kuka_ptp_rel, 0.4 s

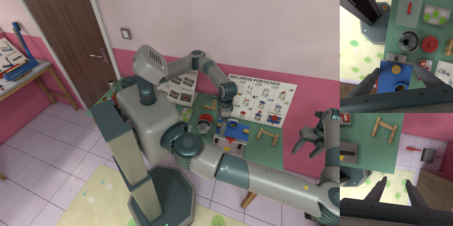R joints 92 64 -86 93 -89 94 -6, 609 -469 197, 0 0 -100, 57 -82 0, 63. L joints 92 2 -86 112 93 -93 -107, 427 -98 192, 0 0 -100, 61 79 0, 112. Torso joints 702. Base. Camera -127 -495 987, 34 60 -73, 83 -56 -7

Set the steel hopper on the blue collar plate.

R: PTP_REL {A1 0.04, A2 -0.05, A3 0.00, A4 0.07, A5 -0.01, A6 0.06, A7 0.12}
L: PTP_REL {A1 1.01, A2 5.39, A3 1.77, A4 6.74, A5 2.16, A6 -0.91, A7 1.52}
